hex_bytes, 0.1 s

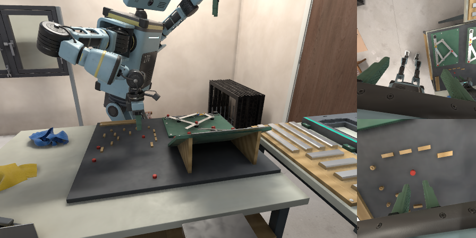R -175 367 825, 0 100 0, 25 0 -97, 27. L 198 -112 1243, 0 100 0, -22 0 -97, 110. Base. Camera 445, 0 38 93, 100 0 0

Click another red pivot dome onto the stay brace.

6E785A801805805848C16800800800800800800000800800800
